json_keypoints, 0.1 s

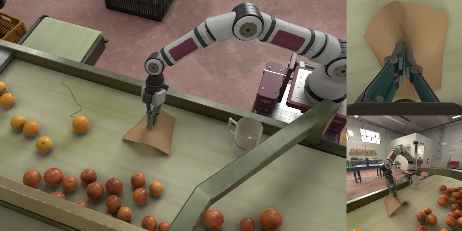R 595 -610 87, 43 5 -90, -23 -96 -16, 1. Camera 1336 -219 1341, -52 -21 -83, -36 93 -1
{"arm": {"points": [544.2, -615.9, 195.4, 597.8, -599.9, 88.7, 592.8, -620.4, 85.2]}}

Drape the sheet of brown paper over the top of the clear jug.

{"arm": {"points": [532.5, -597.6, 241.5, 582.3, -573.7, 134.5, 580.7, -593.4, 131.2]}}
